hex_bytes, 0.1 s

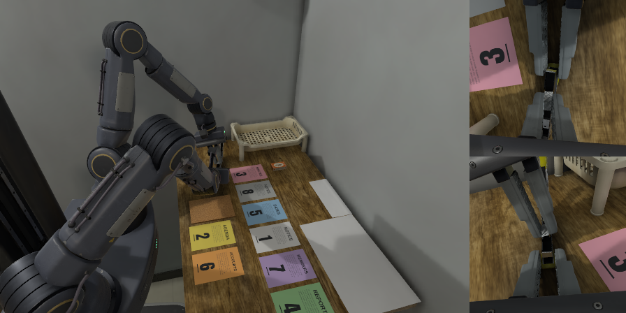R -82 636 837, 9 47 88, 99 0 -10, 16. L -80 619 880, 23 96 -15, -97 24 7, 9. Base. Camera 1572, -1 57 82, 100 3 0

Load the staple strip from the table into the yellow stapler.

800800800800800800E2F80D7F48067557FE7EBF1F800800800
